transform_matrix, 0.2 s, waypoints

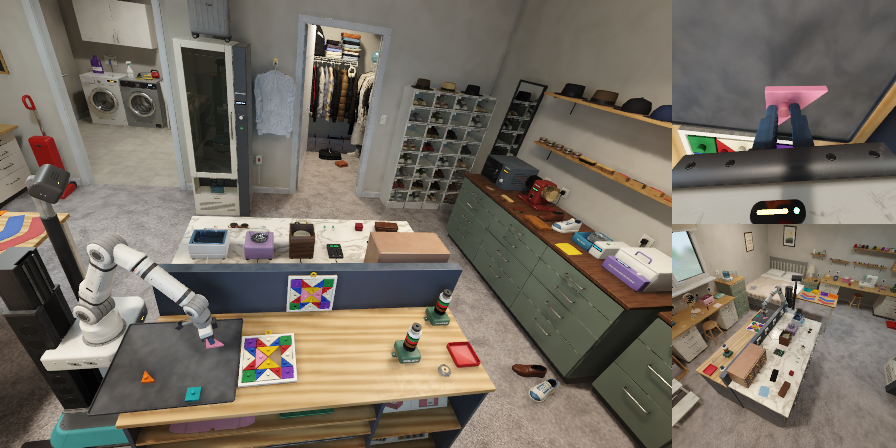R 556 -166 87, 16 6 -99, -28 96 2, 14. Base. Camera 801 -1061 1255, 20 83 -53, 98 -16 13
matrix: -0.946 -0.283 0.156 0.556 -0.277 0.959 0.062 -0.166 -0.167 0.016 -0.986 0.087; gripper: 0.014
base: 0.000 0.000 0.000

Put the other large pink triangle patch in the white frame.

matrix: -0.980 -0.112 0.166 0.613 -0.110 0.994 0.022 -0.177 -0.168 0.004 -0.986 0.087; gripper: 0.000
